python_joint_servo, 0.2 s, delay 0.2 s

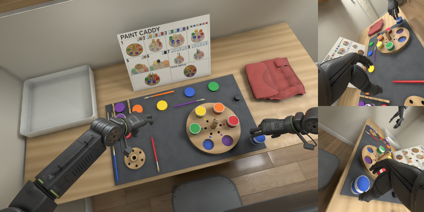R joints 3 77 -44 123 79 -34 -40, 311 -237 88, -1 0 -100, 34 94 0, 67, tips 13 -1 105, 20 79 106, 5 79 106, -8 34 56, -18 33 50. L joints 87 75 -109 119 90 -35 -20, 428 231 196, 1 0 -100, -52 86 0, 61, tips 13 -2 105, 20 -76 105, 5 -76 105, -8 -34 55, -18 -33 50. Torso joints 790. Base. Camera 195 154 894, 40 0 -91, -22 -97 -9
right.servo_j([0.052, 1.337, -0.770, 2.146, 1.378, -0.594, -0.702])
right.gripper.move(0.067)
right.move_thumb(0.013, -0.001, 0.105)
right.move_index(0.020, 0.079, 0.106)
right.move_middle(0.005, 0.079, 0.106)
right.move_ring(-0.008, 0.034, 0.056)
right.move_little(-0.018, 0.033, 0.050)
left.servo_j([1.510, 1.301, -1.903, 2.074, 1.576, -0.613, -0.356])
left.gripper.move(0.061)
left.move_thumb(0.013, -0.002, 0.105)
left.move_index(0.020, -0.076, 0.105)
left.move_middle(0.005, -0.076, 0.105)
left.move_ring(-0.008, -0.034, 0.055)
left.move_little(-0.018, -0.033, 0.050)
torso.move(0.790)
base.move(0.000, 0.000, 0.000)

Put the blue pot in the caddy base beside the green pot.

right.servo_j([0.052, 1.336, -0.770, 2.145, 1.375, -0.595, -0.700])
right.move_thumb(0.013, 0.000, 0.105)
right.move_ring(-0.008, 0.034, 0.055)
right.move_little(-0.018, 0.033, 0.049)
left.servo_j([1.522, 1.384, -1.857, 2.015, 1.778, -0.696, -0.607])
